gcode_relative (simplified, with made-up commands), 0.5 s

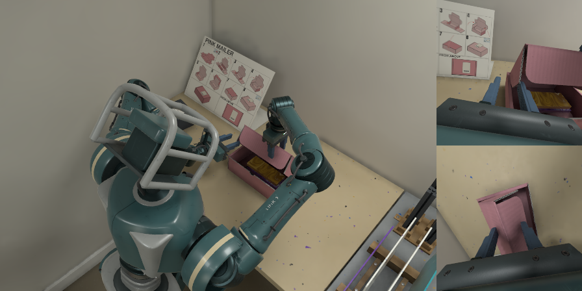R 522 -9 186, 8 0 -100, -100 3 -8, 49. L 482 167 134, 97 -7 -24, -9 -99 -8, 37. Base. Camera -221 -492 1089, 48 51 -71, 73 -68 1

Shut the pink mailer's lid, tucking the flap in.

T1 G91 G1 X-8.6 Y10.3 Z-17.6 A-0.5 B-10.2 C-2.9 S48.1
T2 G91 G1 X-17.5 Y118.8 Z8.5 A15.7 B-0.2 C-4.7 S34.2
